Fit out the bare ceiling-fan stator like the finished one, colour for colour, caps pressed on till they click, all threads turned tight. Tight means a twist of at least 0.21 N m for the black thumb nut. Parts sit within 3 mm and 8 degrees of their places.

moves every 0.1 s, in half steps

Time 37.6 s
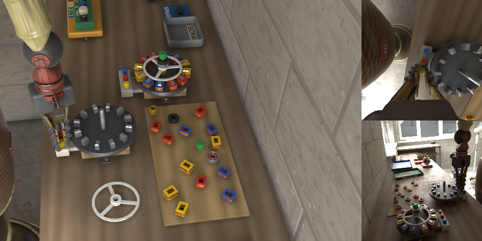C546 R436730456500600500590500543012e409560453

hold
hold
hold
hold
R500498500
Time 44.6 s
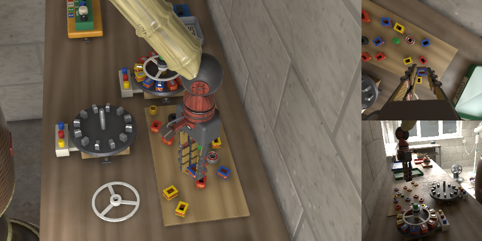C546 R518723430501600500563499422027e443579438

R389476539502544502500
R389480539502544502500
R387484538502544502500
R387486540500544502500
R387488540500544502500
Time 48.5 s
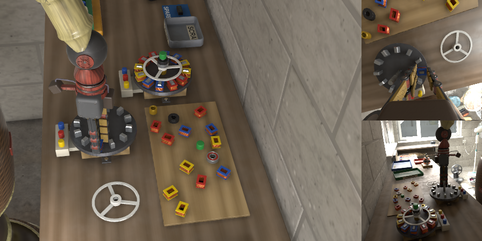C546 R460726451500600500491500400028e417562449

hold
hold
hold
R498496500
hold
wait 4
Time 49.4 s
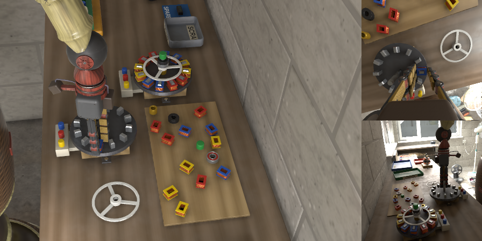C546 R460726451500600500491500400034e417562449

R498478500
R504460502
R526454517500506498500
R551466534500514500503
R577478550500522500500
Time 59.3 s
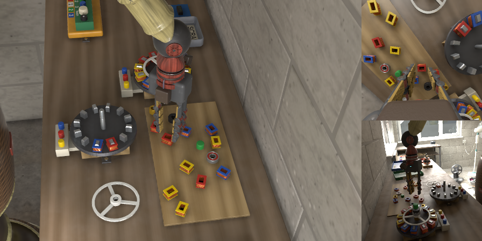C546 R502730466499600500409500542037e439577458

R498530498500500498485
R498520498
R498512498
hold
hold
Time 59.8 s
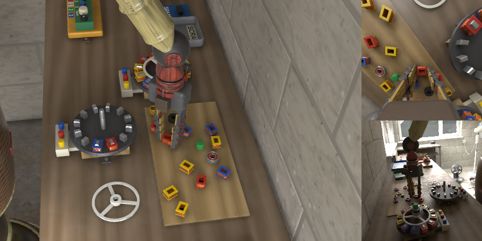C546 R502736466500600500409500542029e442581458

hold
R498496500
hold
hold
hold
R498476500
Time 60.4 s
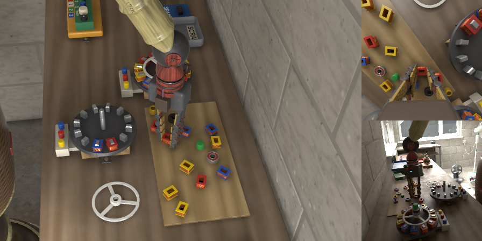C546 R502735466500600500409500542027e442581458

R496454498
R486428495500506500500
R465420488500512502500
R438428481500514502500
R410452472500516502500
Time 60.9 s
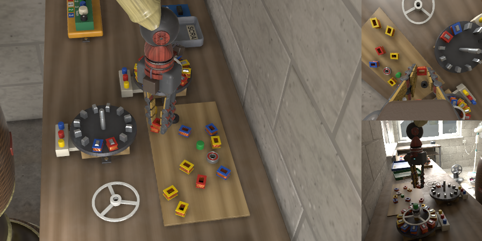C546 R494719464500600500413500549027e431569456

R401480469500516502500
R410496472500514500500
R428508478500510502500
R447508484500506502500
R471504491500504502500
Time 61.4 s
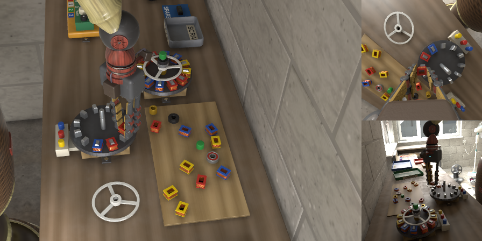C546 R475719459500600500418500557027e420562453

R488500495
R496498498
hold
hold
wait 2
R498502500
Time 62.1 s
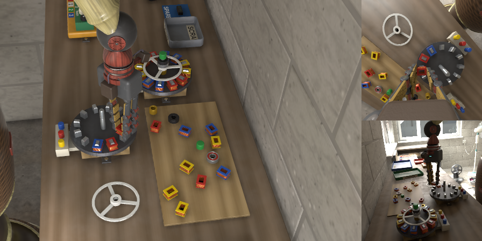C546 R475720458500600500418500557027e419562453

R498508500500502500500
R498512500
R500514500
R498518500
R498524498
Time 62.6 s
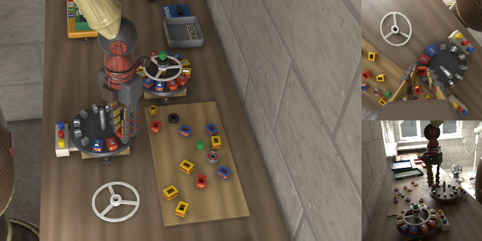C546 R475723458500600500418500558027e422564453

R498520498
R498510498500500500510
R498500500500500498506
hold
hold
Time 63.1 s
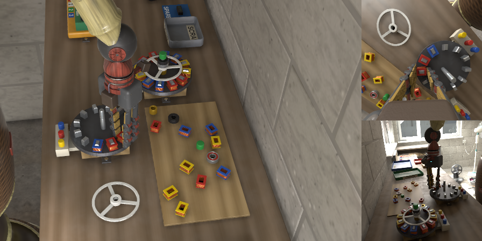C546 R475727458500600500418500558033e424566453

hold
hold
hold
hold
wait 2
R498478498
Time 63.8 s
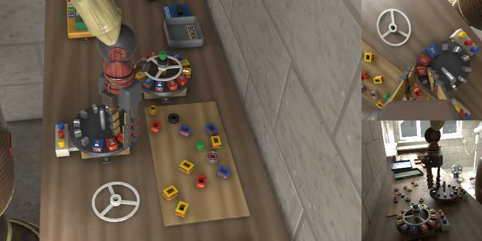C546 R475727458500600500418500558034e424566453

R504460496
R529452489
R554464480500500502503
R584482469
R596502464
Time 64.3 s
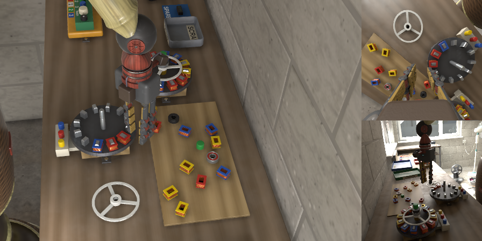C546 R487719454499600500419500558035e424564451

R601514462
R596518464500498498500
R588520465
R578522470
R559522478
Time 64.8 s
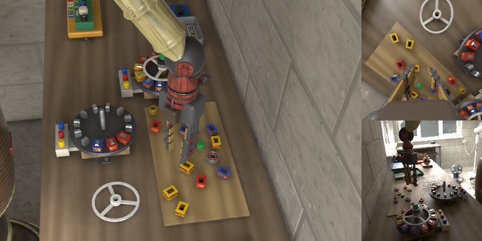C546 R510725445499600500418499557037e439576446

R540518486
R519512494
hold
R498498500
hold
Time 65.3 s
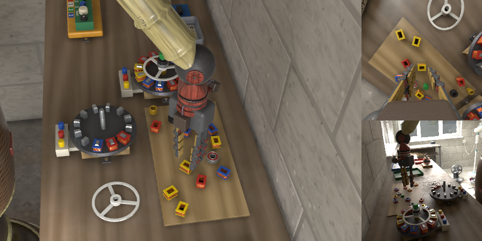C546 R514727444500600500418500557037e443580445

hold
hold
hold
R498496502
hold
hold
R498496502
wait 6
R496510500
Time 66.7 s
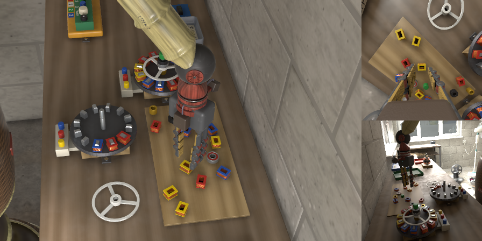C546 R514727444500600500418500557037e443580445

R496526500
R496536500
R500532500500500500485
R498522500
R498510500
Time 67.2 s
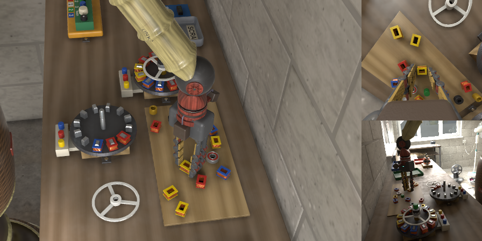C546 R515735444500600500418500557033e447585445

hold
R496498502
hold
hold
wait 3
R498478500
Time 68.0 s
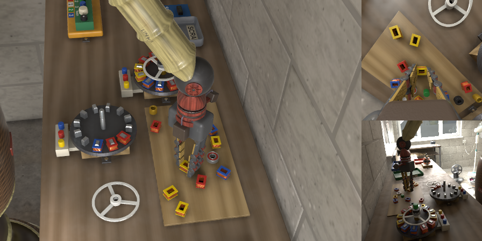C546 R514735444500600500418500557027e447585445

R494456503500498500500
R474440515500490498500
R446438531500478500500
R423444544500468500500
R414450553500462502500
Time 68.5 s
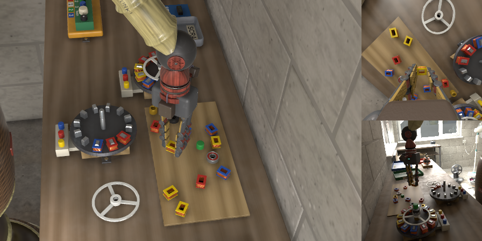C546 R503722450501600500410501543027e437573448

R408462557500460502500
R408470557500462502500
R410482553500464502500
R421494548502468502500
R436506537502476502500
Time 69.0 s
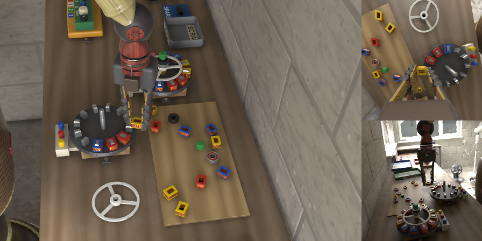C546 R482718464500600500401500513027e422563455

R457510526502486502500
R477508512
R490504503
hold
hold
hold
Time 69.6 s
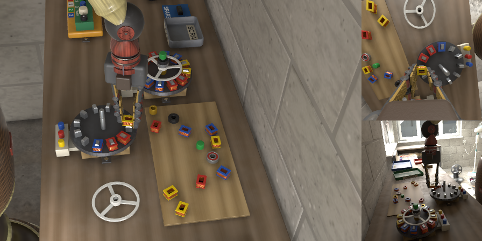C546 R477719467499600500400499509027e421563457

hold
hold
R500496498
hold
hold
R498498498
hold
hold
R498496498
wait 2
R498502498
R498508498500498498500
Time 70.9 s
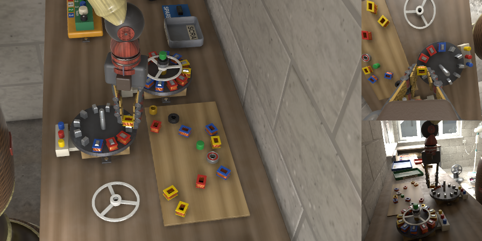C546 R478720466499600500400499509027e421563457

R498514500
R498514500
R498518500
R500522498
R498520498
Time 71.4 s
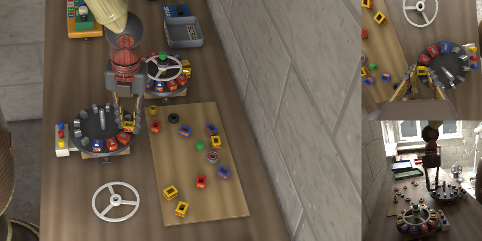C546 R478725466500600500400500508027e424566457

R498510498500500500510
R498502498500500500506
hold
hold
hold
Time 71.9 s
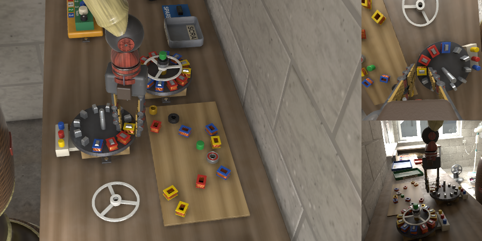C546 R478726466500600500400500508036e425567457

hold
hold
hold
R498478500
R500460496
R515454473500490500500
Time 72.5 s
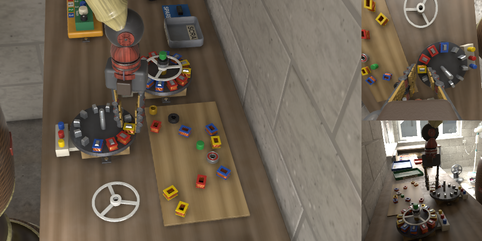C546 R478722466500600500400500508034e423565457

R530464447500478500503
R548476427500466500500
R553490417500460500500
R556500411500456500500
R556504411500456500500
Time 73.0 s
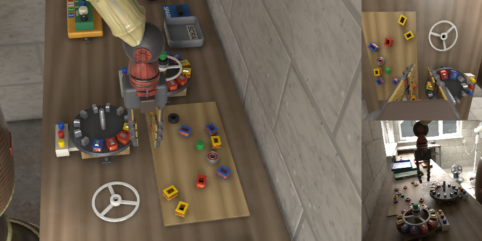C546 R490719447500600501403500476037e426565448

R553510413498456500500
R551516417498456498500
R546524424498458498500
R541526434498464498500
R529526451498476500500
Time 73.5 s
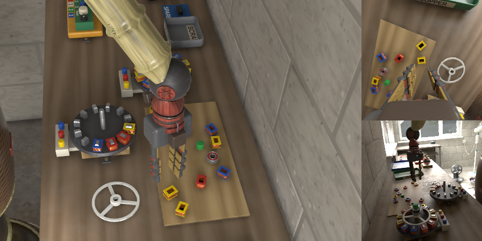C546 R502725427499600501417500444037e436573437

R519520468498486500500
R508512485498494498500
R503502494
hold
R498496502
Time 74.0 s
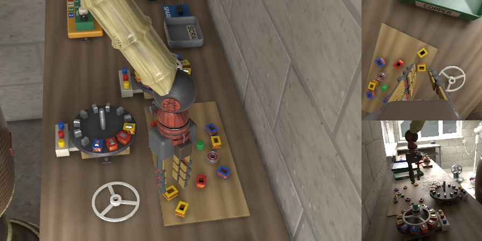C546 R505727424500600500419500441037e438577434

hold
hold
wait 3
R496496504
hold
R498496504
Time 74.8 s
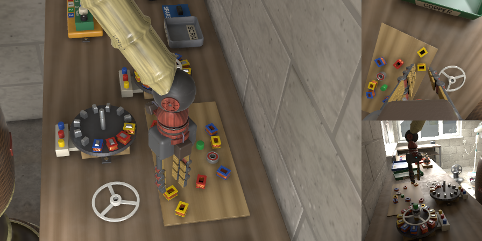C546 R504727424500600500419500441037e438576435

hold
hold
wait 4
R498510500
R498524500
R496534502
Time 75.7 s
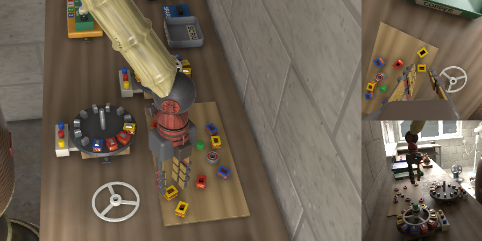C546 R504730424500600500419500441037e440578434

R498530502500500500485
R496522502
R498510500
hold
R498498502
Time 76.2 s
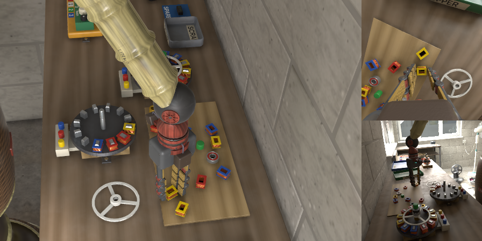C546 R504735424500600500419500441030e442582434

hold
hold
hold
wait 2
R498478500
R498458502
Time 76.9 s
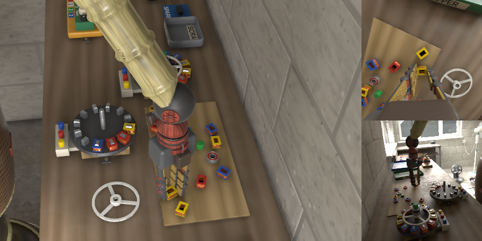C546 R504735424500600500419500441027e442581434

R495436512
R483430524500502500500
R468440551500506500500
R454458574500508502500
R446474591500510502500
